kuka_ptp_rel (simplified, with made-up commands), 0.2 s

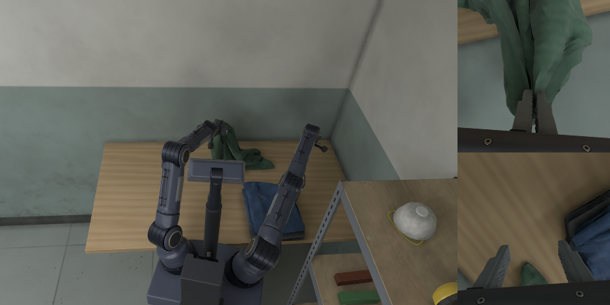R joints 8 70 -6 3 -15 94 -88, 706 -362 211, 15 -4 -99, -95 26 -15, 60. L joints -26 39 -17 75 -21 19 14, 718 91 320, 79 -15 -59, 19 98 0, 4. Torso joints 517. Base. Camera -771 -99 1603, 71 7 -70, 17 -98 8

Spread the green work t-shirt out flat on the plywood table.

R: PTP_REL {A1 0.00, A2 0.05, A3 0.00, A4 -0.08, A5 0.00, A6 0.03, A7 -0.01}
L: PTP_REL {A1 -2.21, A2 -4.43, A3 -2.45, A4 2.30, A5 -1.15, A6 -0.52, A7 1.07}
L: GRIP(0.5)
